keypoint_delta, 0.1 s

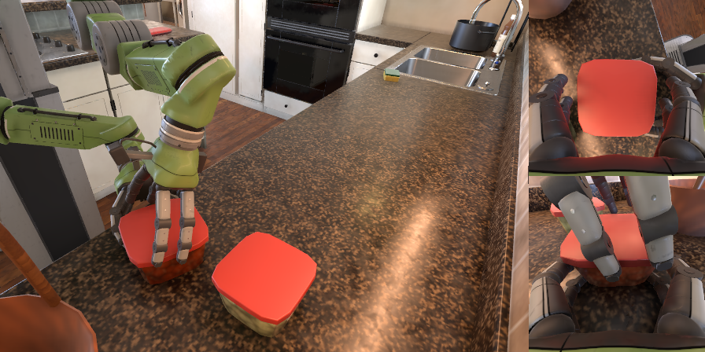R -170 416 404, 50 31 -81, -85 0 -53, 108, tips 18 -63 148, 18 61 147, -18 53 147, -18 -55 147. L -159 362 363, -32 93 -20, -53 0 85, 126, tips 19 77 145, 18 -77 144, -18 -78 144, -18 77 145. Camera 1354, 3 58 82, 100 -5 0

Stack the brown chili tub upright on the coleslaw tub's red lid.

R500500500487500492512500508t500532501i500447495m500462495r500539496 L500494500t500500500i500500500r500500500
